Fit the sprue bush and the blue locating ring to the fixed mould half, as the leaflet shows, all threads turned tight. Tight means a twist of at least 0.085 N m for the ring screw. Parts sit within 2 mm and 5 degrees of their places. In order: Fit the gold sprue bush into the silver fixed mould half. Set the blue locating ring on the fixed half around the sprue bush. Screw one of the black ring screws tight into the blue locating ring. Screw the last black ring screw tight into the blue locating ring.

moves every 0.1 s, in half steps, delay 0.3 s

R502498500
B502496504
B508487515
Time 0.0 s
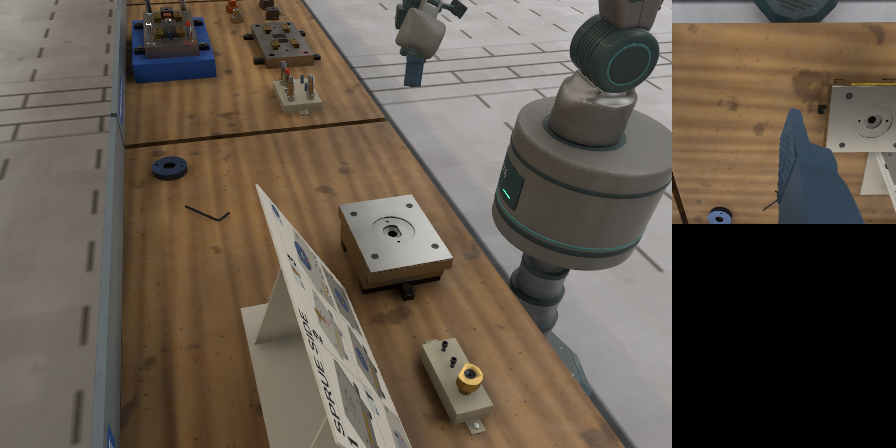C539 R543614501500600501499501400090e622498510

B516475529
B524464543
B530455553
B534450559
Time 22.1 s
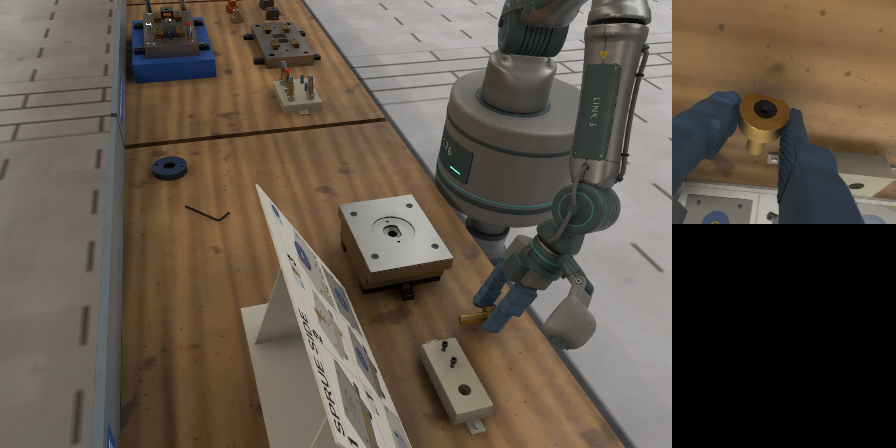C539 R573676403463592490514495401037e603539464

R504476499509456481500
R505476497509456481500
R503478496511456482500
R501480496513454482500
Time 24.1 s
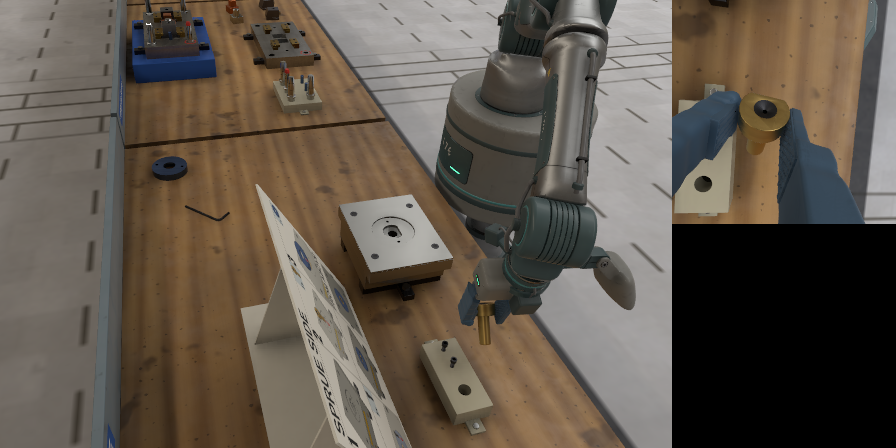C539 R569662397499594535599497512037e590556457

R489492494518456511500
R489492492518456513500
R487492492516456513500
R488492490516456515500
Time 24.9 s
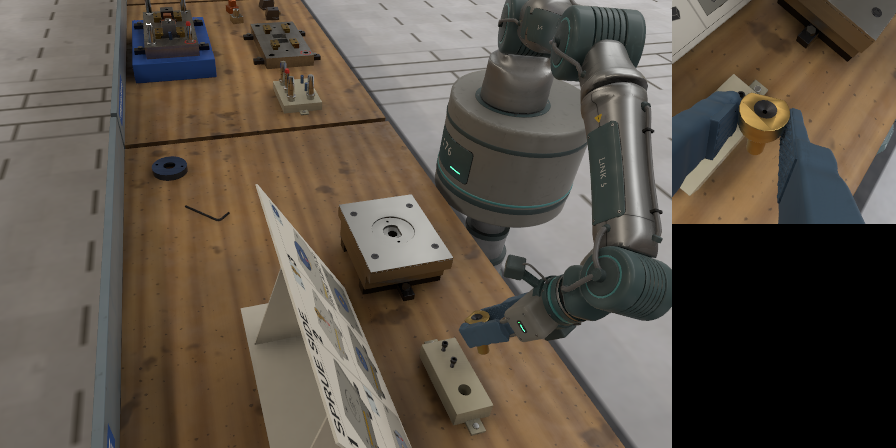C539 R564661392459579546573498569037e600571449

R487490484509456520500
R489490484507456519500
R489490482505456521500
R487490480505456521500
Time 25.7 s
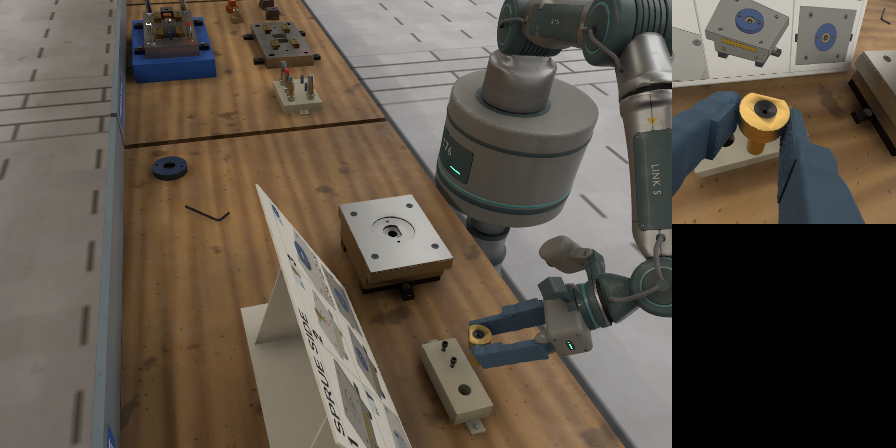C539 R558659384421558517521500598037e611565451

R487516480499486508500
R493520493
R500512500
R502502502
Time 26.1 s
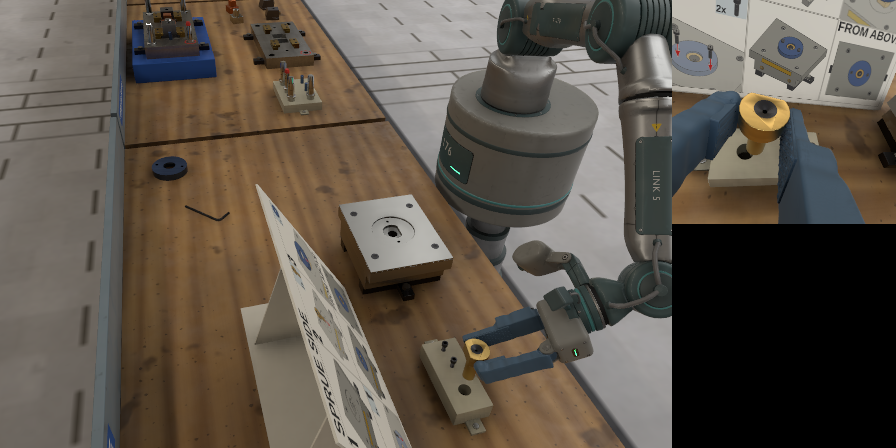C539 R555660377412547495494499600037e612564451

hold
hold
hold
hold
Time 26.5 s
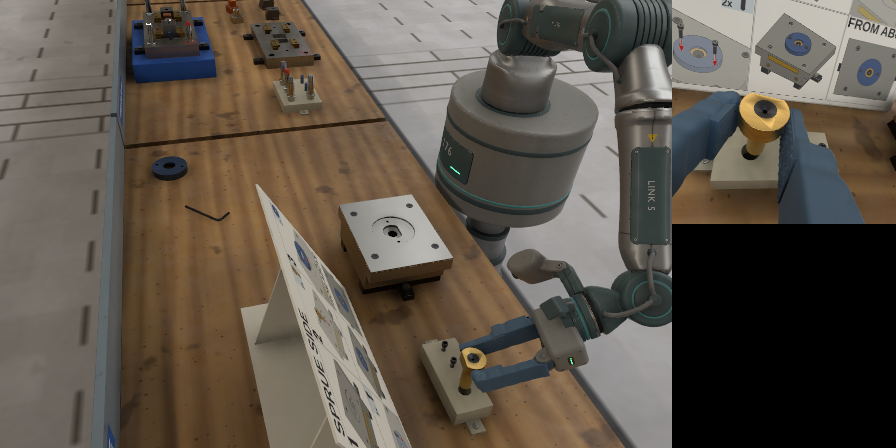C539 R554662376412547494494500600037e612567450

R502498500
R502500498
R503502496
R502502498
R504504503
R501504504500498500500
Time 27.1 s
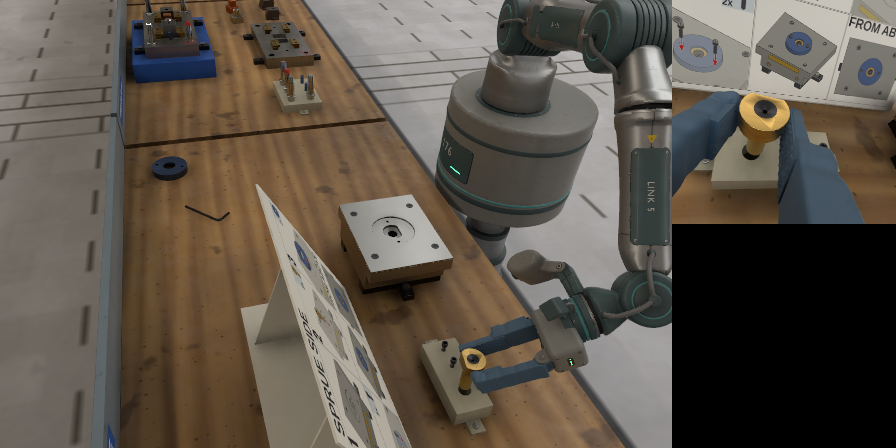C539 R554663376412547494494500600037e612568450

R501504504
R502504502
R502504502
R502504502
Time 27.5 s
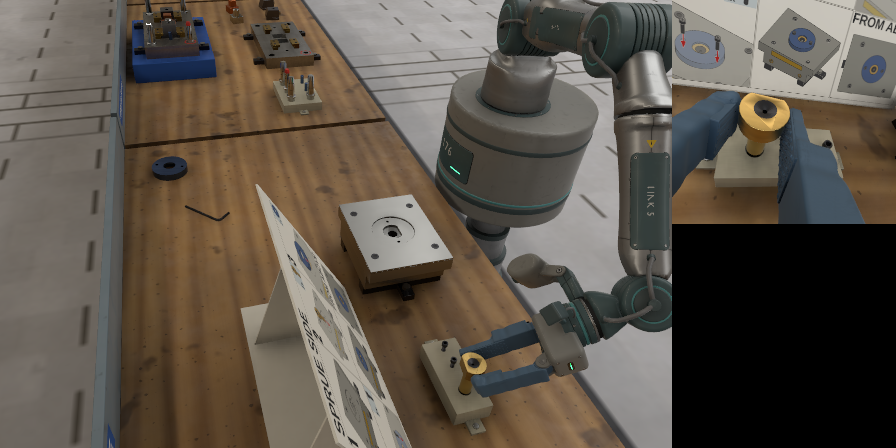C539 R554664375412547494493500600037e612569449

R502504502
R502506502
R502508502
R501508504
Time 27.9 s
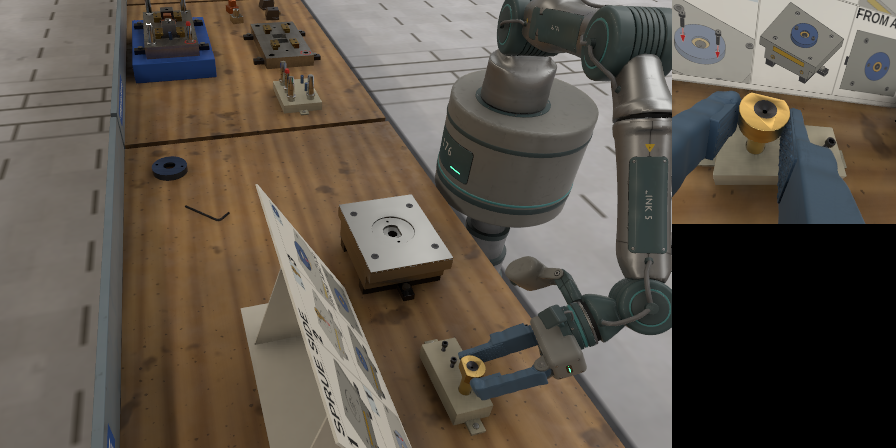C539 R554666375412547494493500600037e612570449

R501508504
R502506502
R502504502
R502502502
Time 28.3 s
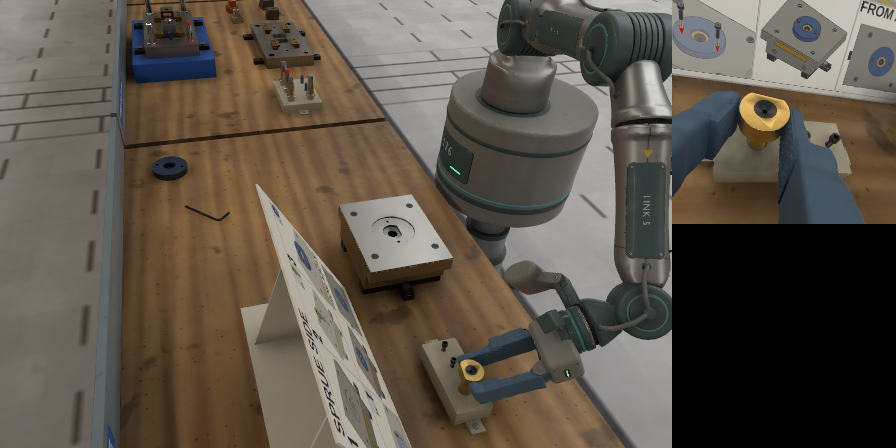C539 R554669375412547494493500600037e612572449

R502502502
hold
hold
R500498502500500500515
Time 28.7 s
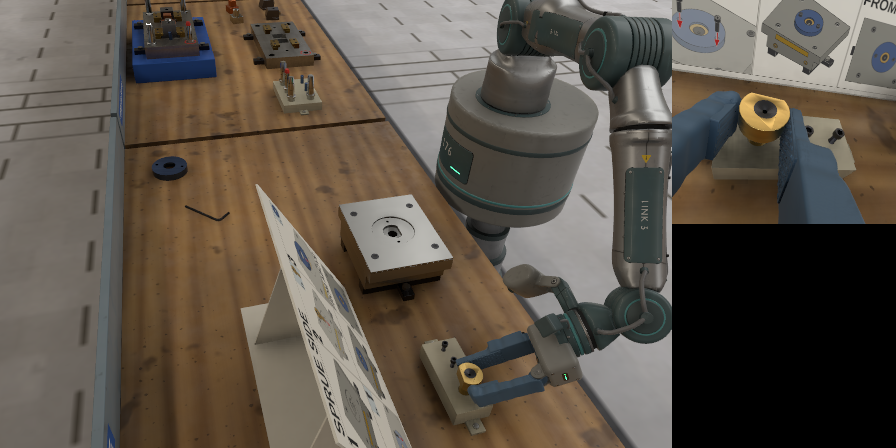C539 R554671375412547494493500600037e612574448

hold
hold
R501498504
hold
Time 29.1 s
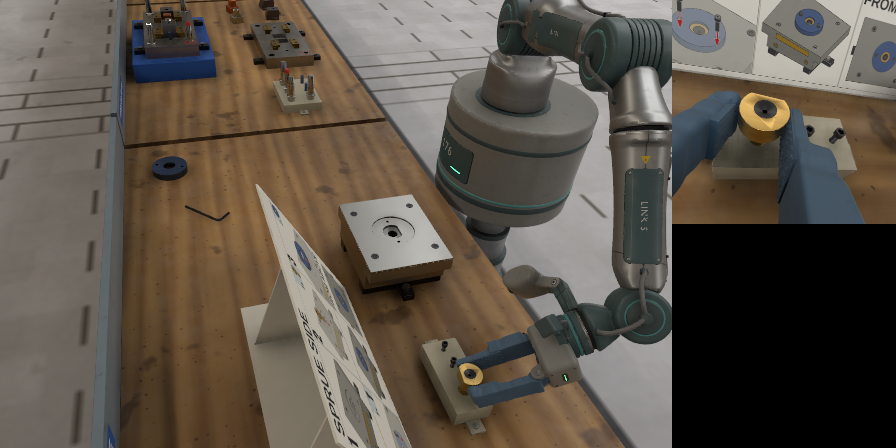C539 R554671375412547494493500600037e612574448

hold
R503496505
R505494507
R513488508
R525482506
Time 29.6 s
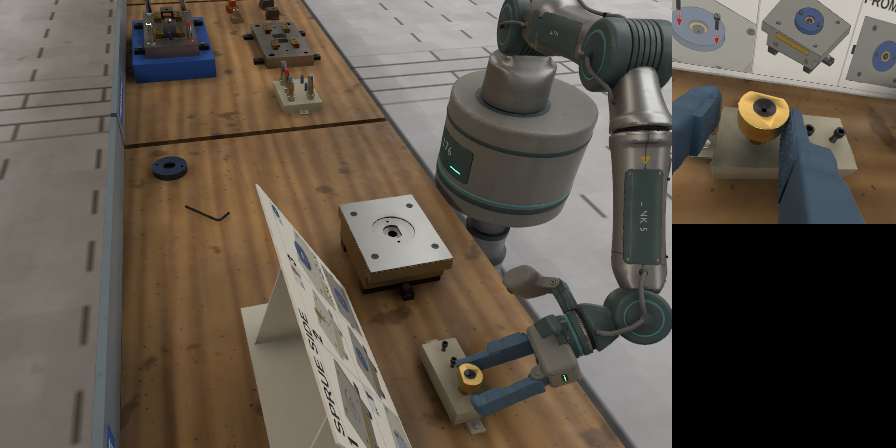C539 R554671375412547494493500600052e612574448

R534480506
R534480506
R526484504
R513490504
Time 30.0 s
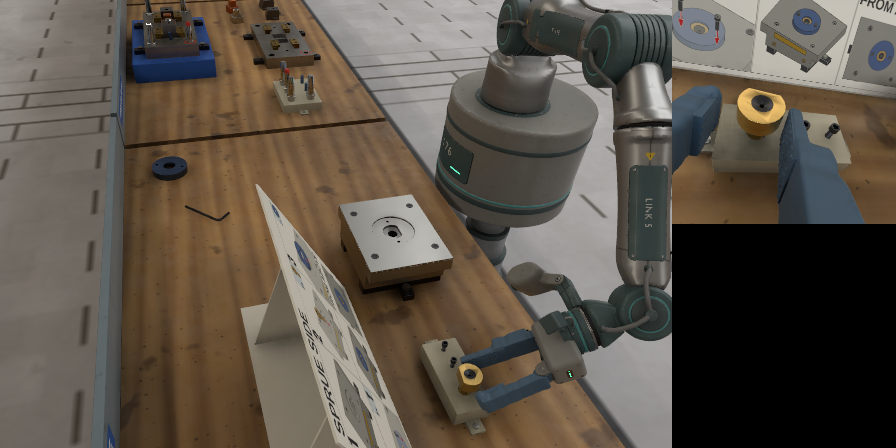C539 R557669376412547494493500600052e613572449

hold
R500496502
hold
R502486502500502498500
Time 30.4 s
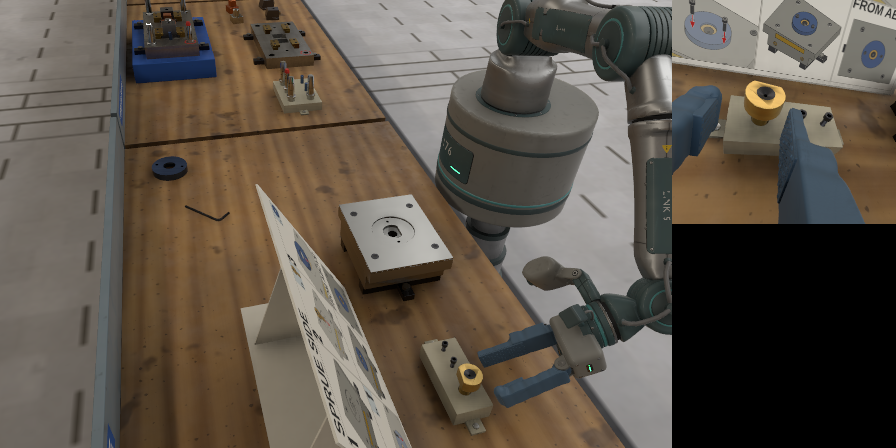C539 R562667377412547494493500600052e616570449

R501470504500504498500
R501464504500514490500
R503474509500530478500
R505482507497542469500
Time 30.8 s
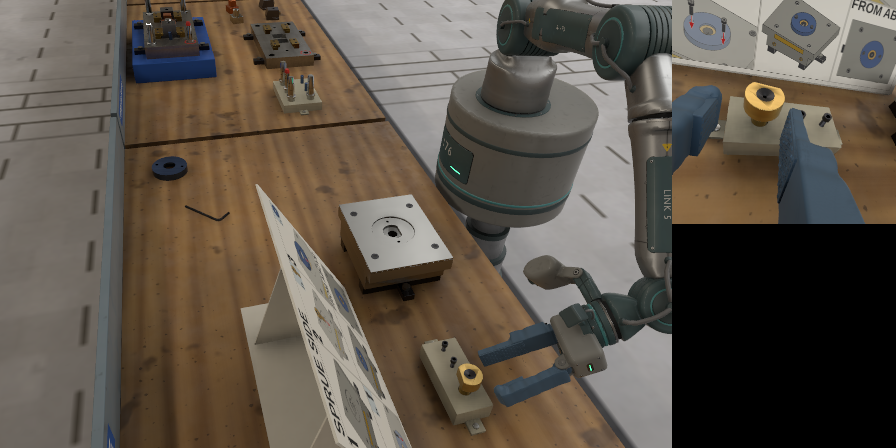C539 R562665377412548495494500600052e616570449

R505488507495546467500
R507490507493544468500
R507488507491544468500
R509488506487544469500
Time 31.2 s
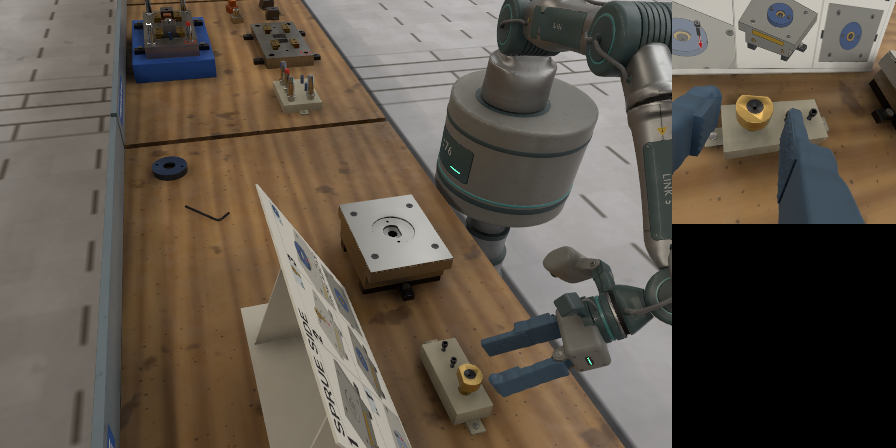C539 R562661378422561513517500599052e613569450

R505490505485544471500
R506490503482544473500
R506490503480546472500
R504488501478546474500
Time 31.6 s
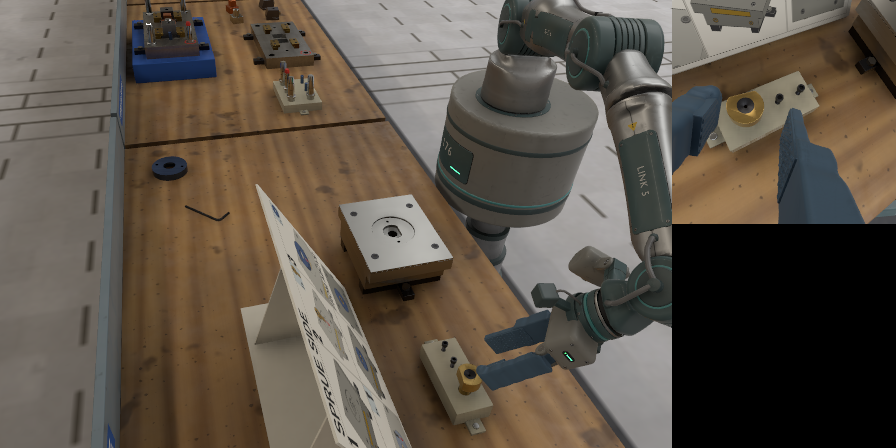C539 R564659378444578529547500588052e607574448

R504488499477544478500
R505488497475544480500
R503490494473544481500
R499490492470546483500
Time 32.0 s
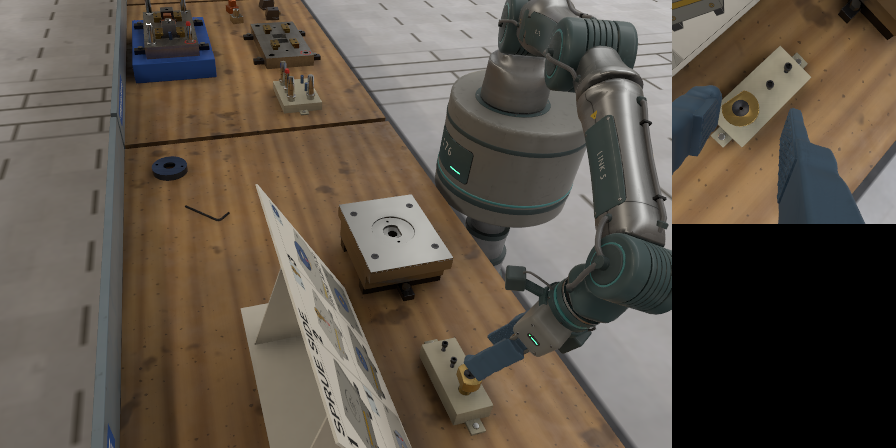C539 R564658378470590531573500568052e598575449

R497492491470546485500
R494494487470544487500
R492496485467544490500
R490502484473536493500
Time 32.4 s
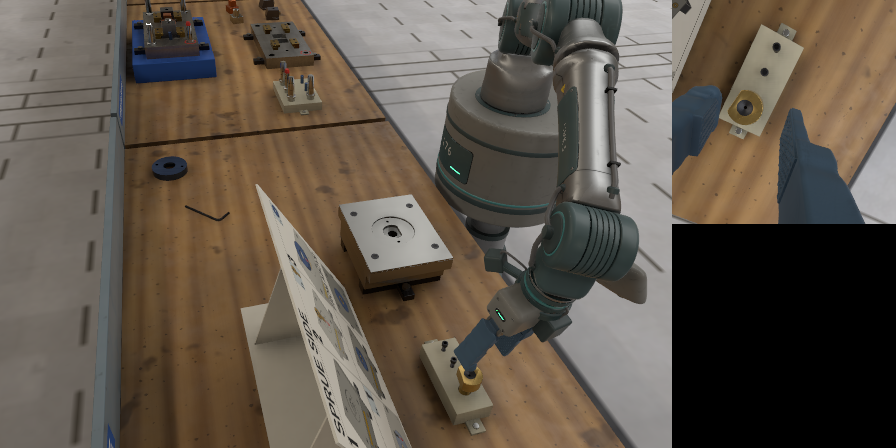C539 R565656376491598519591501541052e592567452

R492508488485518495500
R493512493
R496506497498500500500
R500498502
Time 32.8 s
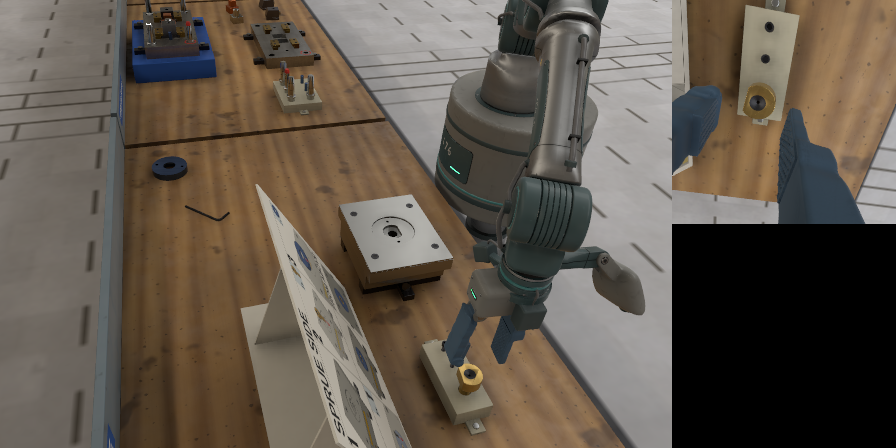C539 R563657372500600501599500514052e587557457

hold
hold
R501512504500500500497
R501528504
